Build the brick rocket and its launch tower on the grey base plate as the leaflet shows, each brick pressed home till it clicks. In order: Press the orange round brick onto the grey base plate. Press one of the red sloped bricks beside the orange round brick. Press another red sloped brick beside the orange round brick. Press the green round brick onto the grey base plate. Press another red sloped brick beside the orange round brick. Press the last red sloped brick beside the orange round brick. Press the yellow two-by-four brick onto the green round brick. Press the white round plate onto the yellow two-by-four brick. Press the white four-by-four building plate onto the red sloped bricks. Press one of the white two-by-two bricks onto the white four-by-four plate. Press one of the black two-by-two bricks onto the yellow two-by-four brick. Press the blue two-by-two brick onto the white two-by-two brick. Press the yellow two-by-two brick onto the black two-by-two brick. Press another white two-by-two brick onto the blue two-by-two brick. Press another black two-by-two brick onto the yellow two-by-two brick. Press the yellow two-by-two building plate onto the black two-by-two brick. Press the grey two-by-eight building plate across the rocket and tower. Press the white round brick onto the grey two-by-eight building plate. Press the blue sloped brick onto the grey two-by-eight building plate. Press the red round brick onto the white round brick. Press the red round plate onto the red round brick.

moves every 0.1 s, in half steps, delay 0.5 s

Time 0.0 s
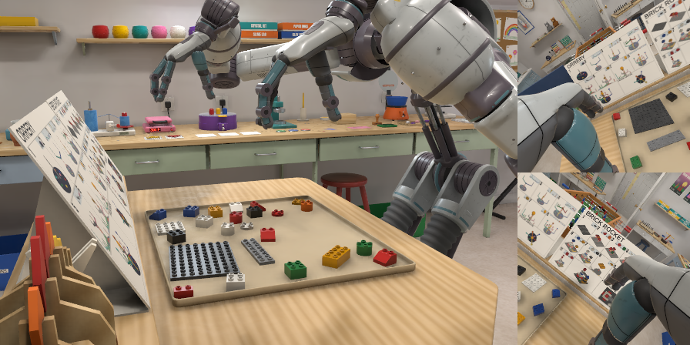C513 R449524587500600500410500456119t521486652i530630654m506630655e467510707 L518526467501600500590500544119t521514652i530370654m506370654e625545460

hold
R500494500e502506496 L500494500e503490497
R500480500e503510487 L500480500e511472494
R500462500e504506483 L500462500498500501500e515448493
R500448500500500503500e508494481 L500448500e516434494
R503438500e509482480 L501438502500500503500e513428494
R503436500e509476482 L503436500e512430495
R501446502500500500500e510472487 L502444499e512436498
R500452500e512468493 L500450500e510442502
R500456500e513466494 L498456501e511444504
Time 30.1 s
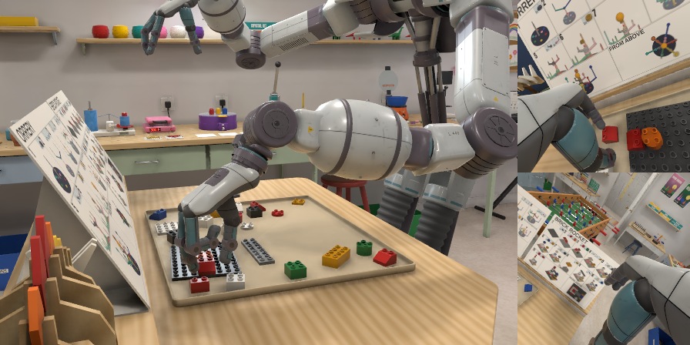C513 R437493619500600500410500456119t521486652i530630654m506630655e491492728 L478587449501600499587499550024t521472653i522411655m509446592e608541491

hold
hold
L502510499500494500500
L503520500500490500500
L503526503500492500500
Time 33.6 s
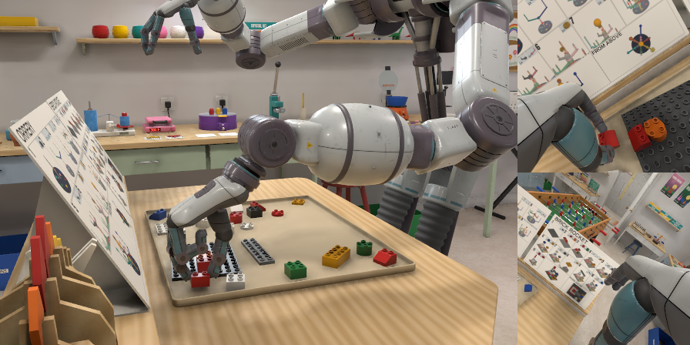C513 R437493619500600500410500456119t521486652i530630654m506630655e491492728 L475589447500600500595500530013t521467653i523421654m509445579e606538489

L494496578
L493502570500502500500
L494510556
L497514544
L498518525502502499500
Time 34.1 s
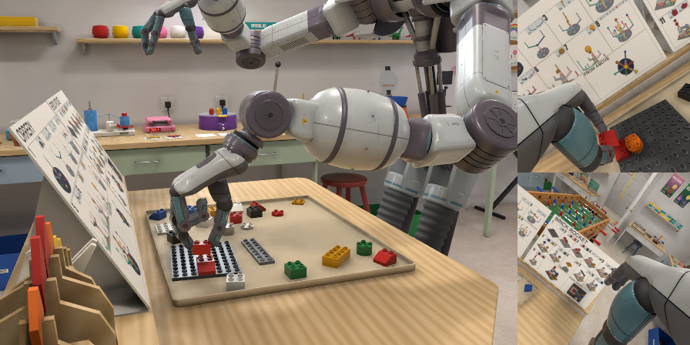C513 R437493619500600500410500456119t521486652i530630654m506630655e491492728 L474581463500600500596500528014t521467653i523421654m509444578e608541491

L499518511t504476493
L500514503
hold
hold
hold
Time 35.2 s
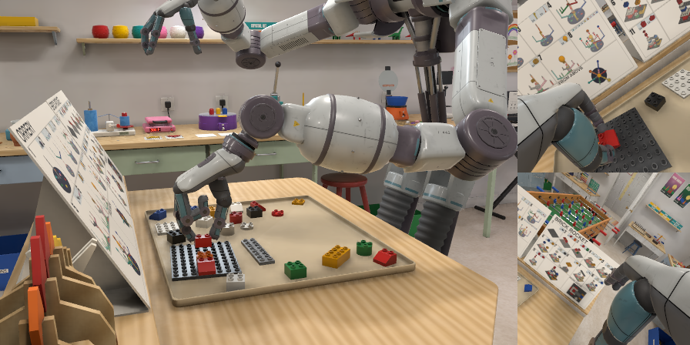C513 R437493619500600500410500456119t521486652i530630654m506630655e491492728 L472585477501600500597499526013t522467653i523421654m509444578e608545495

L500510500
L500508500
L500506500
hold
L500502500
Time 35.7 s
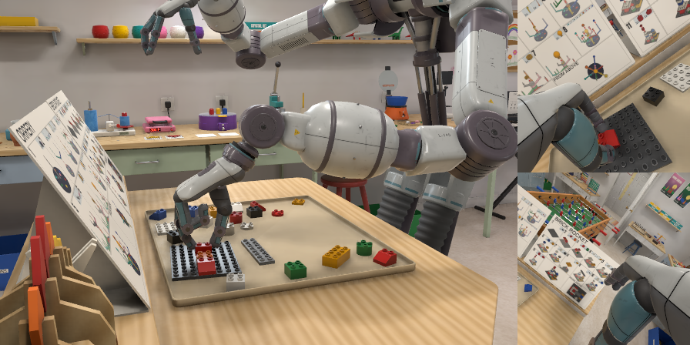C513 R437493619500600500410500456119t521486652i530630654m506630655e491492728 L473589476501600500597499524013t522467653i523421654m509444578e608545496

L500502500
L500504500
L500506500
L500510500
L500518500
L500524500
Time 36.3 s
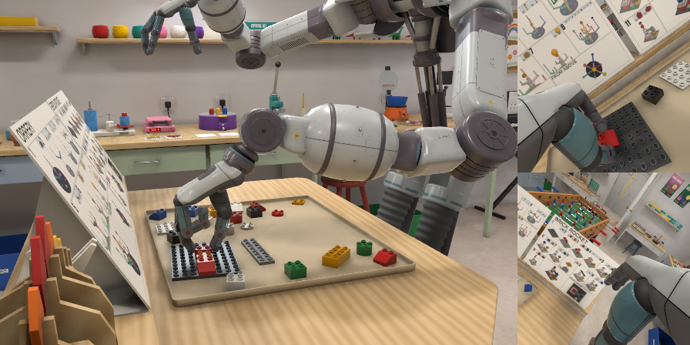C513 R437493619500600500410500456119t521486652i530630654m506630655e491492728 L473590476501600500597499524013t522467653i523421654m509444578e608546496

L502528499
L502530499t502477494i504522493
hold
hold
hold
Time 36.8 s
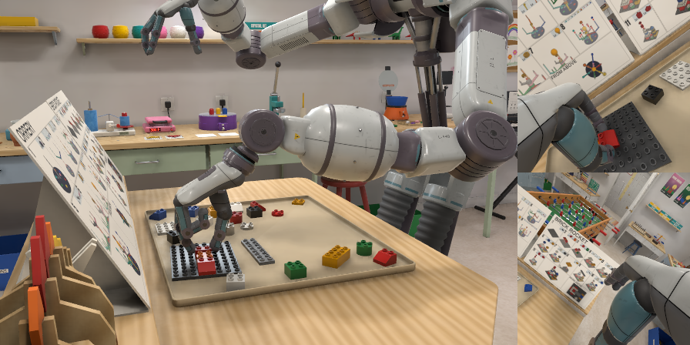C513 R438493619500600500410500456119t521486652i530630654m506630655e491492728 L473591476500600500597500524013t522466653i523421654m509444578e608546497

hold
L500514500500500500500
L500504500
L500504500
hold
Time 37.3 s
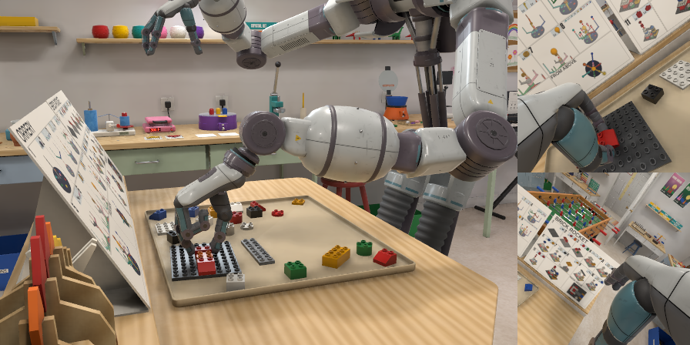C513 R438494619500600500410500456119t521486652i530630654m506630655e491492728 L473592476500600500597500524013t522467653i524421654m509444578e608546497

hold
hold
hold
hold
L500502500
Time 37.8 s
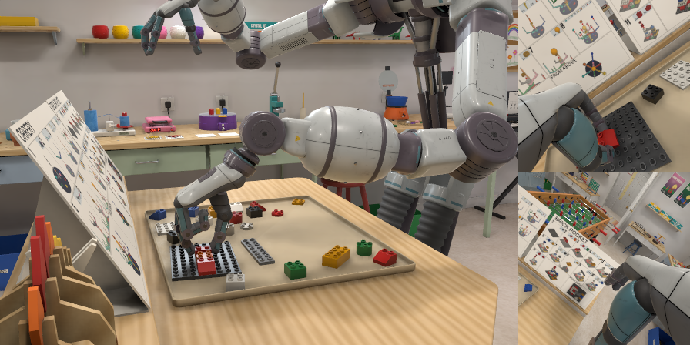C513 R437493619500600500410500456119t521486652i530630654m506630655e491492728 L472591476500600500597500524014t521467653i524421654m509444578e609546497

L500498500500500500500
L500494500
L500492500
hold
hold
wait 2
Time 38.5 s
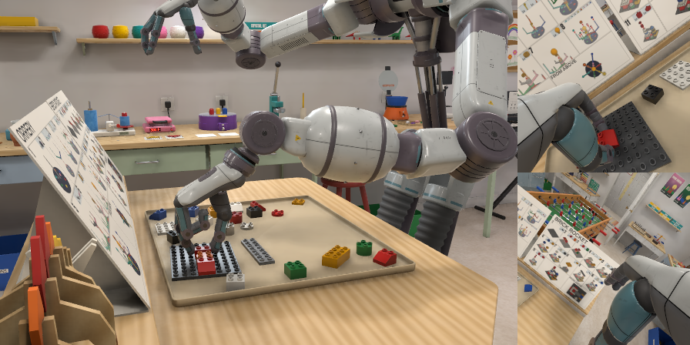C513 R437493619500600500410500456119t521486652i530630654m506630655e491492728 L472591477500600500597500524013t521466653i524421655m509444578e609546497

hold
hold
L501504502
hold
hold
L500500500
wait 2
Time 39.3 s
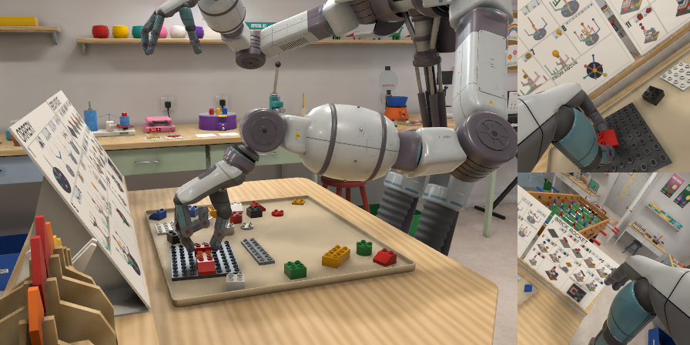C513 R437493619500600500410500456119t521486652i530630654m506630655e491492728 L472590477500600500597500524013t521466653i524421655m509444578e609546496

L502502499500498500500
L500502497500496500500
L502504499500496500500
L500504500
L500506500
hold
L502504499
hold
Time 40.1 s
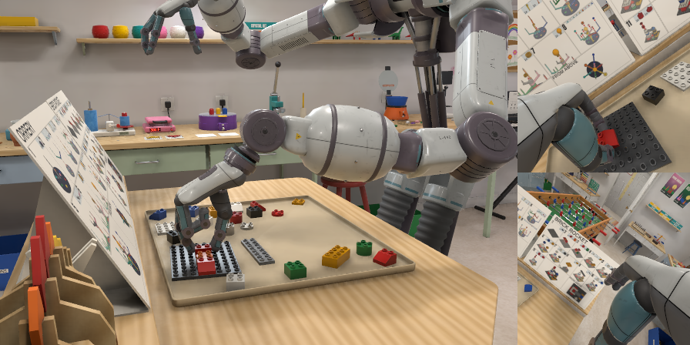C513 R437493619500600500410500456119t521486652i530630654m506630655e491492728 L473591476500600500597500526013t521466653i524421655m509444578e609546497

L500504500
L500506500
L500512500
L500518500
L500524500
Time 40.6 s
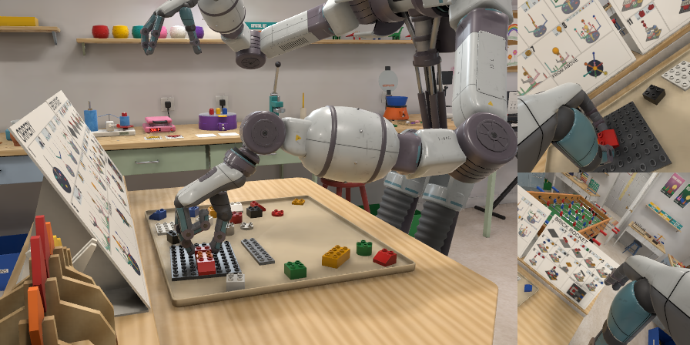C513 R437493619500600500410500456119t521486652i530630654m506630655e491492728 L473591476500600500596500526013t521466653i524421655m509444578e609547497

L500528500
L500524500
hold
hold
hold
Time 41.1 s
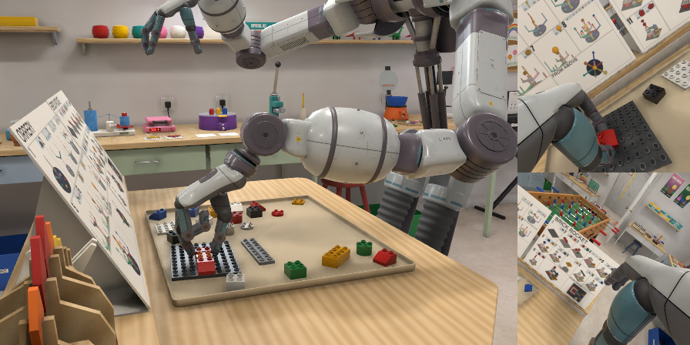C513 R438493619500600500410500456119t521486652i530630654m506630655e491492728 L473593476499600500596501526013t521466653i524421655m509444578e609547498

hold
L502512499
L503502500500500500500t502483496i502517495
L500500500t501494499i501506499
L500500500t500501500i501500500
Li500499500
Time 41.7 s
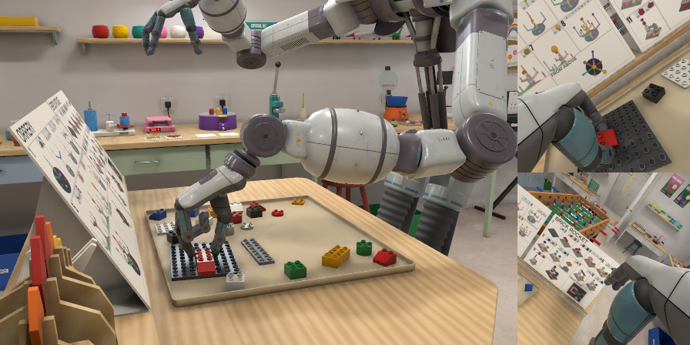C513 R438494619500600500410500456119t521486652i530630654m506630655e491492728 L473593476499600500596501526013t521466653i524421655m509444578e609547498

Lt500500499
Lt500501500i499500500
Lt500502500i500498500
Lt500502500
hold
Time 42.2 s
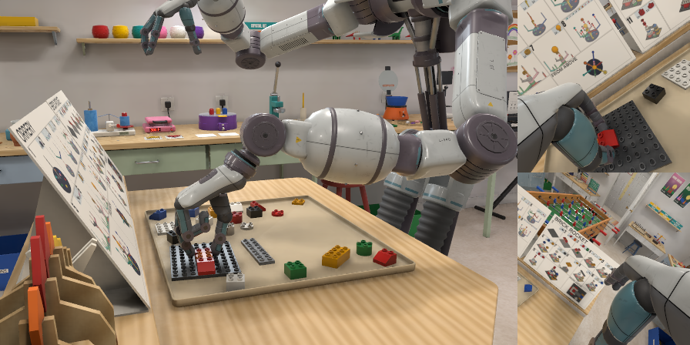C513 R437493619500600500410500456119t521486652i530630654m506630655e491492728 L473592476499600500596501526016t521468653i524419655m509444578e609547497

Li499498500m500501504
L501500502i499497499m500501507
L501488502t501502501i499495500m500499509
L503474500i499496500m500500508
L507458499500498500500t500501500m499500507
L520452502500494500500
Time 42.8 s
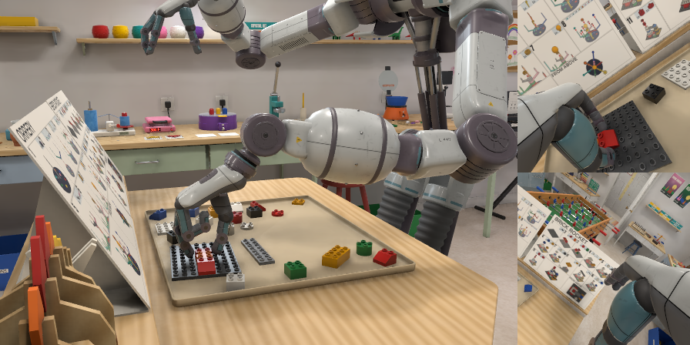C513 R437493619500600500410500456119t521486652i530630654m506630655e491492728 L473592476499600500596501526020t521471653i524416655m509445579e609547497

L549464506500488500500m500500502
L581484511502482499500m500500501
L608502512502474499500
L621504515502470499500m500500501
L628508517500470497500
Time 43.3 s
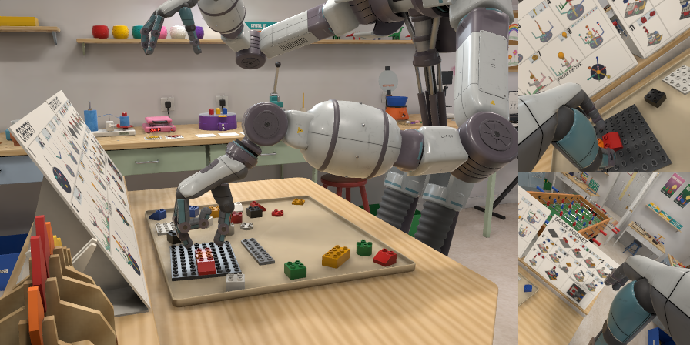C513 R437493619500600500410500456119t521486652i530630654m506630655e491492728 L474585477499600500596501528024t521472653i522411655m508445592e611546496

L630508517500470497500
L629508516500468497500e616506521
L629508516500468497500
L624508515500470497500
L618508514500472497500
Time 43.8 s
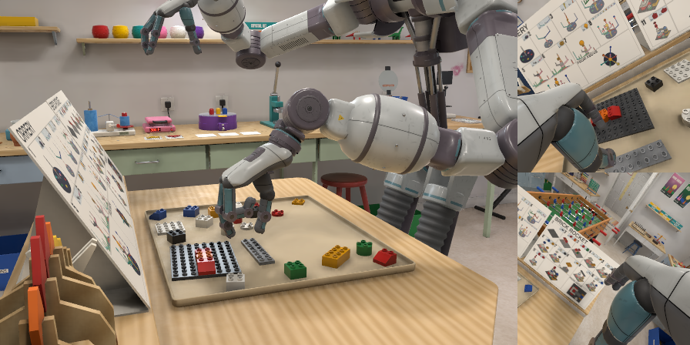C513 R437493619500600500410500456119t521486652i530630654m506630655e491492728 L500582480499600500588501548024t521472653i522411655m509446593e635550498

L605510512500474497500
L593510512500476497500
L580512509500480497500
L569512508500484497500
L556512506500486497500e546492522
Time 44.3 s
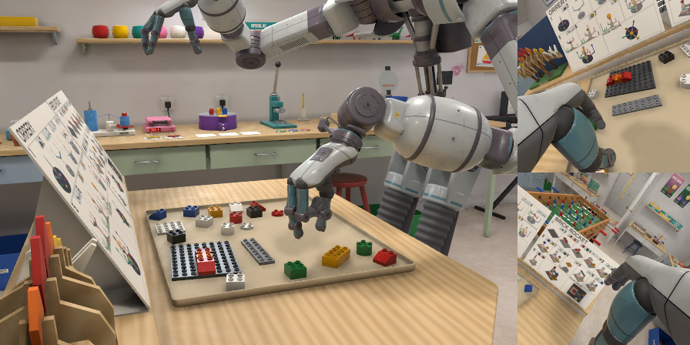C513 R437493619500600500410500456119t521486652i530630654m506630655e491492729 L531583484499600500573501569024t521472653i522411655m509446593e663551505

L543510506500488497500
L525504502
hold
hold
hold
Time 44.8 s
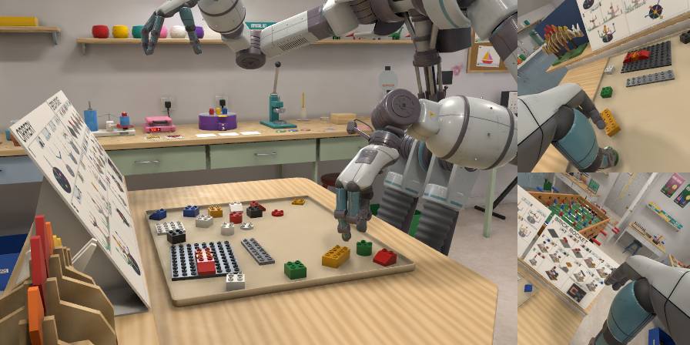C513 R437493619500600500410500456119t521486652i530630654m506630655e491492728 L551585487500600500560500580024t521472653i522411655m509446593e680550514

L499512498500506500500
L500520497500512500500
L502526499500510500500
L500524500
L498520501
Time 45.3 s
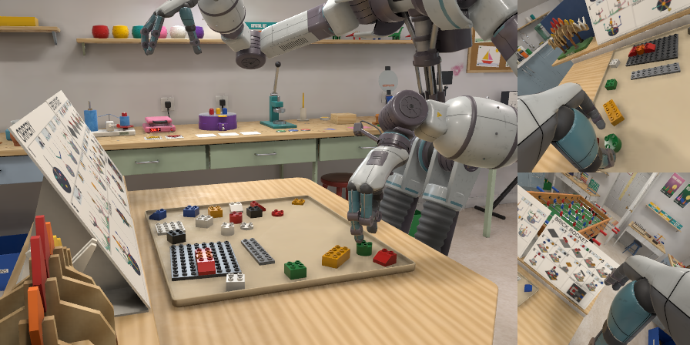C513 R437493619500600500410500456119t521486652i530630654m506630655e491492728 L554586487501600500558500581024t521472653i522411655m509446593e682549515

L500516500
hold
L500504500
hold
Lt500497500i500503500
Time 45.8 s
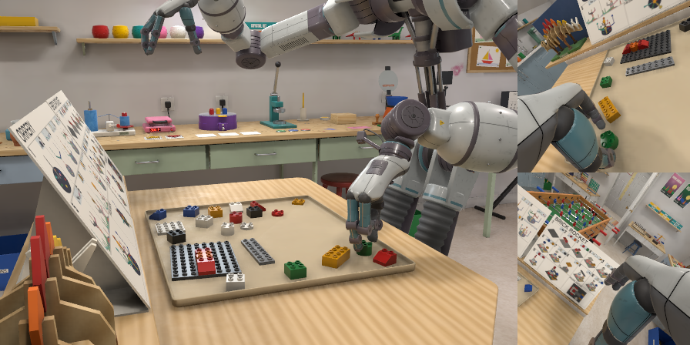C513 R437493619500600500410500456119t521486652i530630654m506630655e491492728 L554591487501600500563500578024t521472653i522411655m509446593e684548515

Lt500496500i500505500
Lt500496500i500505500
Lt500496500i501505500
Lt500497500i501505500
Lt500497500i501505500
Lt500496499i500505499m500500499
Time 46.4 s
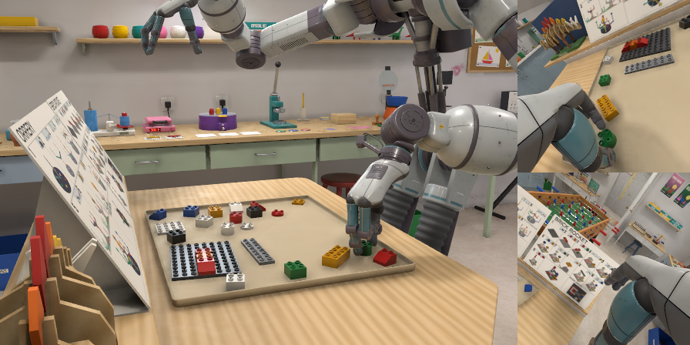C513 R437493619500600500410500456119t521486652i530630654m506630655e491492728 L554593487500600500563500578020t521470653i522414655m509446593e684549515

Lt501487497i502513496m500500496
Lt502478494i503521493
Lt502477493i503522493m500500496
Lt502475493i503523493m500500496
Lm500500496
Lt503476493m500500496
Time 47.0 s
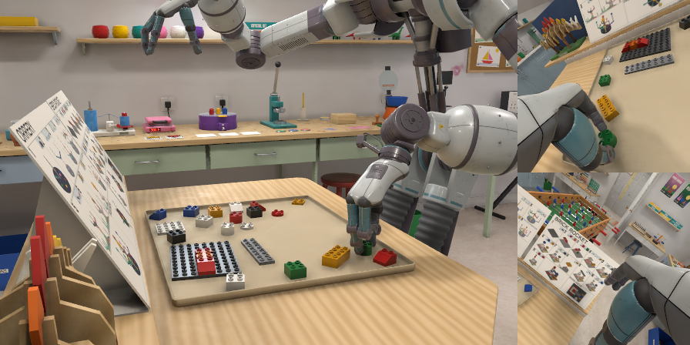C513 R437493619500600500410500456119t521486652i530630654m506630655e491492728 L554592487500600500563500578014t521467653i523419655m509446592e684549515

Li504523492m500500496
hold
Lm500500496
hold
hold
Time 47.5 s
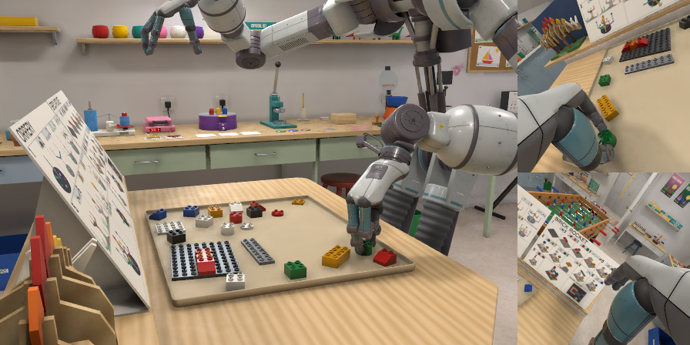C513 R437493619500600500410500456119t521486652i530630654m506630655e491492728 L554593487500600500563500578012t521465653i523420655m509445585e684549515

L499498498m500499499
hold
hold
hold
L500488500
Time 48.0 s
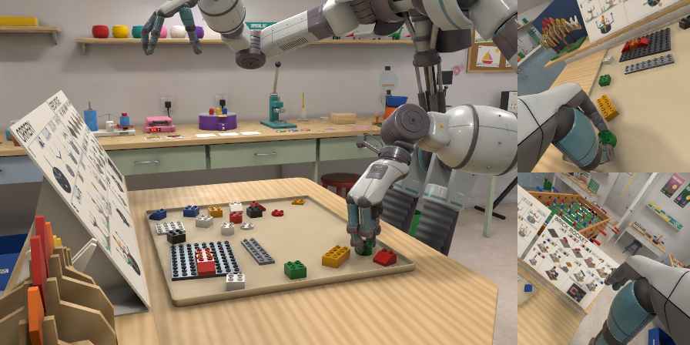C513 R437493619500600500410500456119t521486652i530630654m506630655e491492728 L554593487500600500563500578012t521465653i523420655m509445580e684549515

L497474500
L489460499500502500500
L474456500500506500500
L449460501500512500500
L424472503500518500500e430504456
L400488502500522500500e409508456
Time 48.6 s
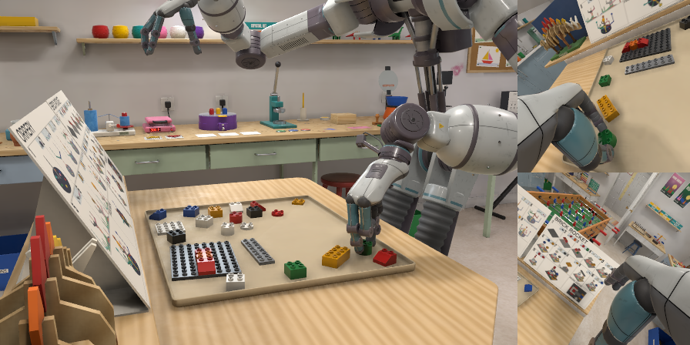C513 R437493619500600500410500456119t521486652i530630654m506630655e491492728 L554591487500600500563500578013t521465653i523420655m509444579e684548515

L385498501500526500500
L375504502501528502500
L370504503501528502500
L373504503501528502500
L379504504501526502500
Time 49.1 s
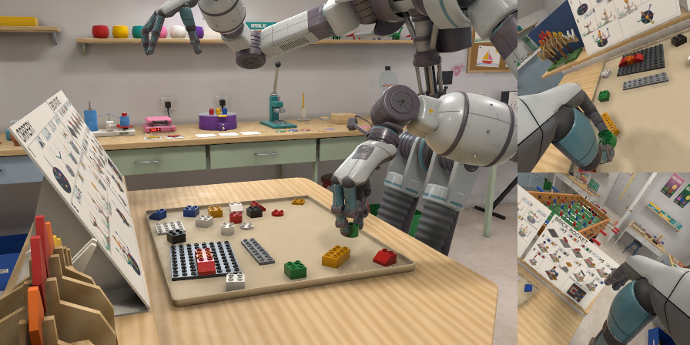C513 R437493619500600500410500456119t521486652i530630654m506630655e491492728 L542582487500600500570500572013t521465653i523420655m509444579e670549506

L390506502501524502500t504476493
L400506502500522503500
L415504500500520503500
L426508501500518503500
L440512503500514503500
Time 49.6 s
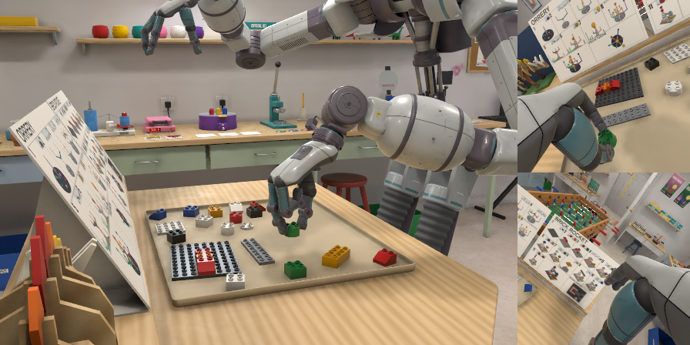C513 R437493619500600500410500456119t521486652i530630654m506630655e491492728 L511583487501600500585499553013t521465653i523420655m509444579e641551500

L453518502501510502500
L473522502501506502500
L487520500
L497516500
hold
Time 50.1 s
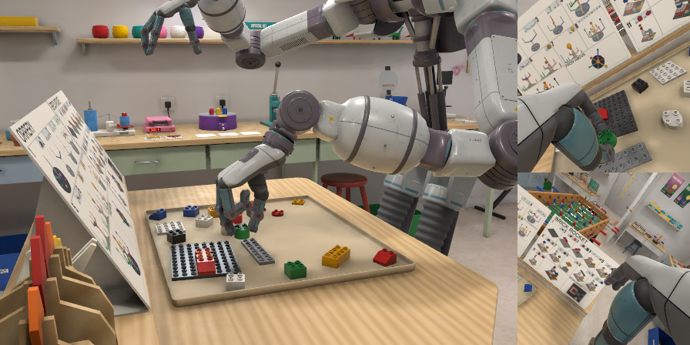C513 R437493619500600500410500456119t521486652i530630654m506630655e491492728 L488585487501600500593499538013t522465653i523420655m509444579e622550498

hold
hold
hold
L500502500500502500500
L500506500
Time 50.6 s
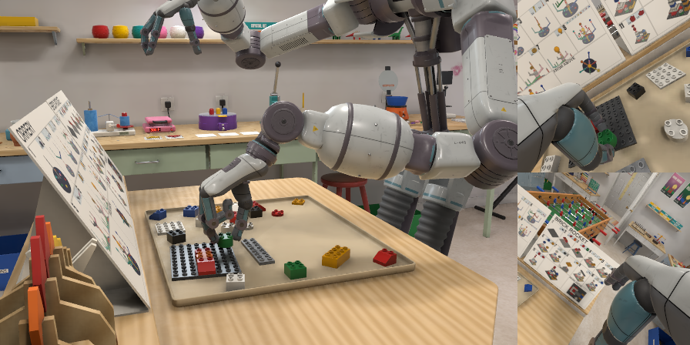C513 R437493619500600500410500456119t521486652i530630654m506630655e491492728 L483589487501600501594499534013t522465653i523420655m509444579e619551500

L500508500
L501506502
L500504500
hold
L500502500
L500504500
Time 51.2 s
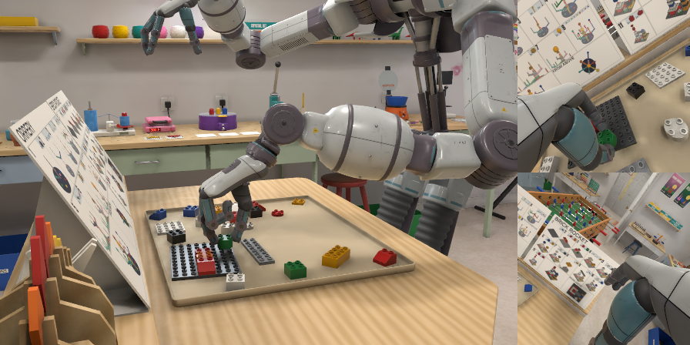C513 R437493619500600500410500456119t521486652i530630654m506630655e491492728 L483590487500600501594499534013t522465653i523420655m509444579e619551500

L500506500
L500510500
L500516500
L500520500
L500526500
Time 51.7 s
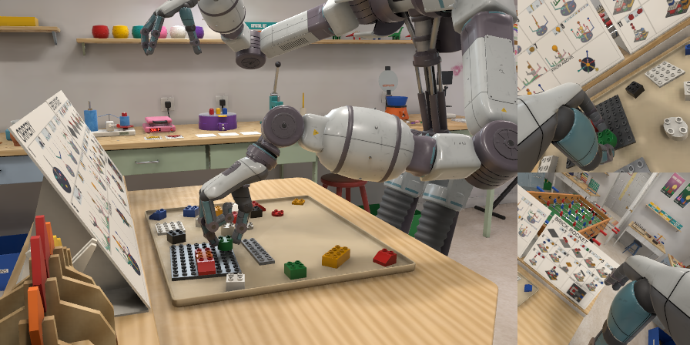C513 R437493619500600500410500456119t521486652i530630654m506630655e491492728 L483591487500600501594499534013t522465653i523420655m509444579e619551500

hold
Lt502476493
L500520500
hold
hold
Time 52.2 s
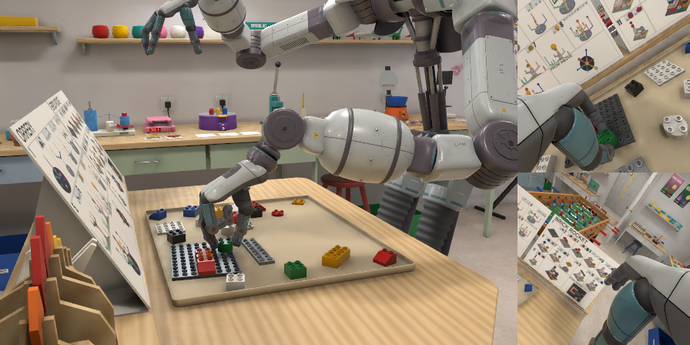C513 R438493619500600500410500456119t521486652i530630654m506630655e491492728 L483592487500600501594500534013t522466653i523420654m509444579e619551500

L501510502
L503500500500500500500t502482495i503517495
L502500499t501494499i501507499
L500500500t500501500i500501500
L500500500i499500500
Lt500501500i500500499
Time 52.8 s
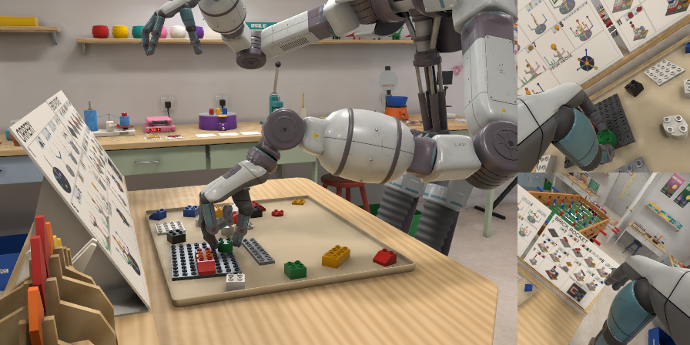C513 R438494619500600500410500456119t521486652i530630654m506630655e491492728 L483592487500600501594500534013t521465653i523420654m509444579e620551500

Li500500499
Lt500502500i500498500
Li500498500
L500498500
L500488500t500503500i499496500m500501503
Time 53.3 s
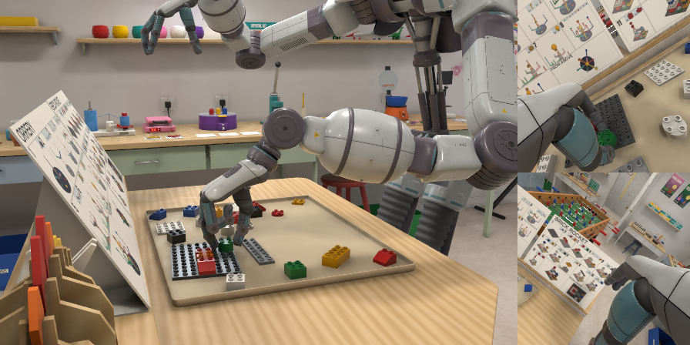C513 R437493619500600500410500456119t521486652i530630654m506630655e491492728 L483592487500600501594500534016t521468653i523418655m509444579e620551500

L500476500i499496500m500501508
L502462506500502500500i499496500m500502509
L501458517500504500500m500500508
L501470543500512500500m500500503
L503488573500520500500m500500503
L503502596499526498500m500500503e502504506
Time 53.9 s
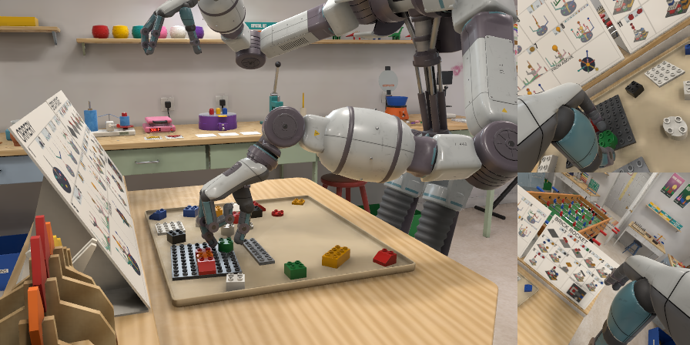C513 R437493619500600500410500456119t521486652i530630654m506630655e491492728 L483590487500600500594500534022t521471653i522413654m509445583e620551500

L502502610500528500500e496506508
L503502617502530499500
L505504623502532499500
L504500621502532499500
L504500621502532499500
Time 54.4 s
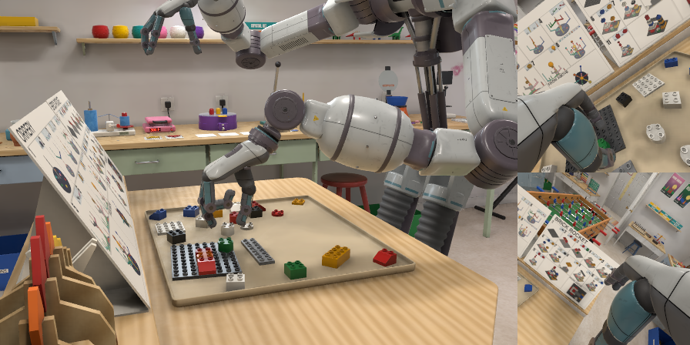C513 R437493619500600500410500456119t521486652i530630654m506630655e491492728 L484584500500600500598500522023t521472653i522411654m509446591e620551499

L503504614502530499500
L502504607502528499500
L502506594502526499500
L503506583500524500500
L503508570500520500500
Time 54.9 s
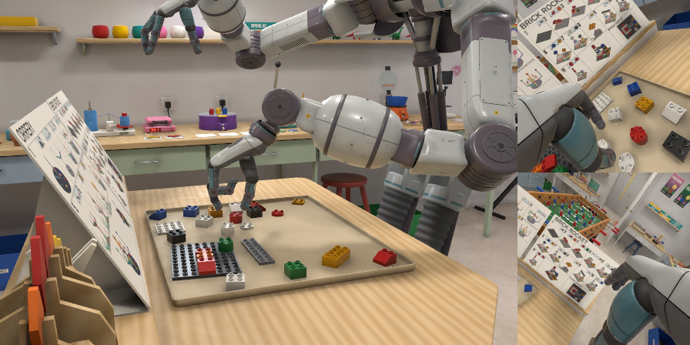C513 R437493619500600500410500456119t521486652i530630654m506630655e491492728 L484584531500600500600500495023t521472653i522411654m509446592e617553503

L501508561503516500500
L501510551502514499500
L502508540500510500500
L501504523500506500500
L501502507
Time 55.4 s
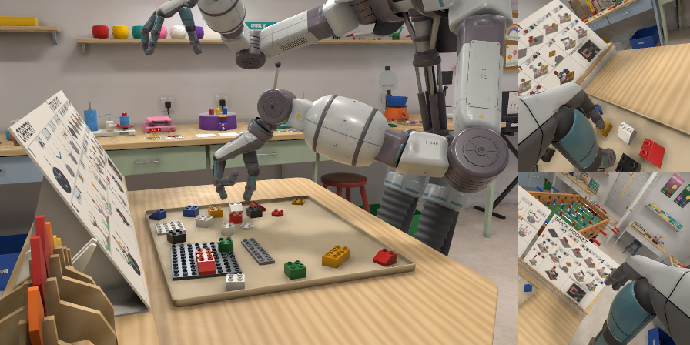C513 R437493619500600500410500456119t521486652i530630654m506630655e491492728 L485586554501600499596499473023t521472653i522411654m509446592e612556508

L500500500
hold
hold
L500512500
L500524500
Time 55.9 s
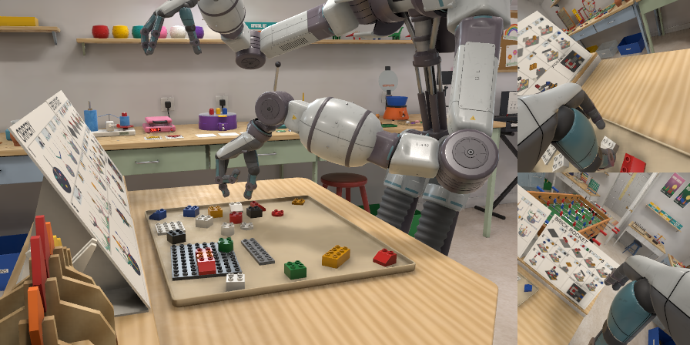C513 R437493619500600500410500456119t521486652i530630654m506630655e491492728 L485587562501600500594499466023t521472653i522411654m509446592e609557511

L500530500
L500526500
L500518500
L501510502
L505502503
L512502505
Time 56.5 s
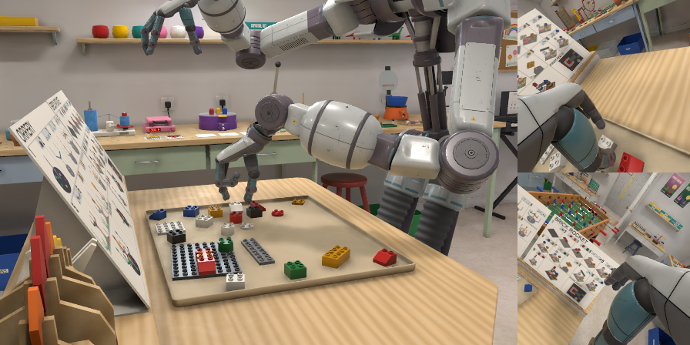C513 R437493619500600500410500456119t521486652i530630654m506630655e491492728 L485591563501600500594499466023t521472653i522411654m509446592e610557512

L516500507
L516500507
L508496504
L500492500
L496480498
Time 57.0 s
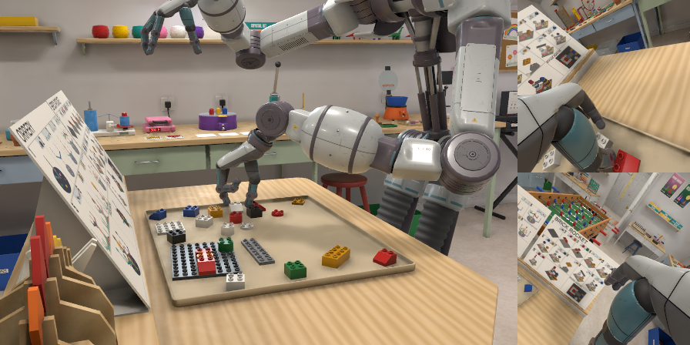C513 R437493619500600500410500456119t521486652i530630654m506630655e491492728 L486593563501600500594499466023t521472653i522411654m509446592e612558512

L500472500502504499500
L510472500502520499500
L522478498500540500500
L529488497500552500500
L533496496502556499500
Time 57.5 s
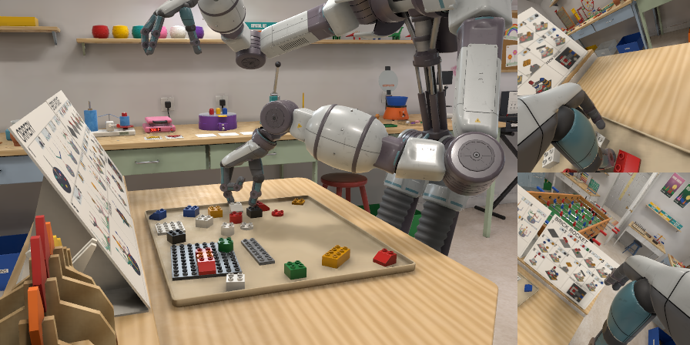C513 R437493619500600500410500456119t521486652i530630654m506630655e491492728 L488591564501600500594499466023t521472653i522411654m509446592e613558512

L533502496502558499500
L533502499502560499500
L530500499502558499500
L529500497502552499500
L519502498502534499500
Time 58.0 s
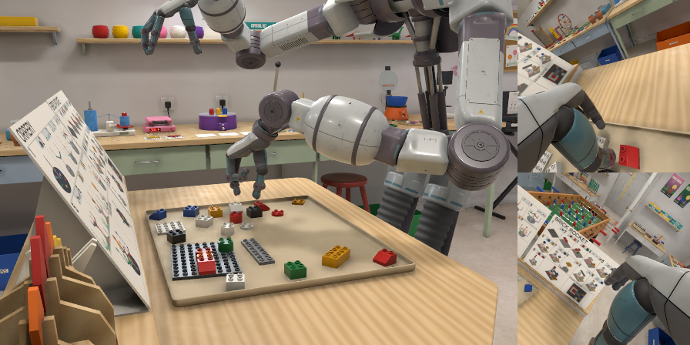C513 R437493619500600500410500456119t521486652i530630654m506630655e491492728 L493587564501600500578499438023t521472653i522411654m509446592e611551501

hold
hold
hold
L501510502500496500500
L503520500500492500500
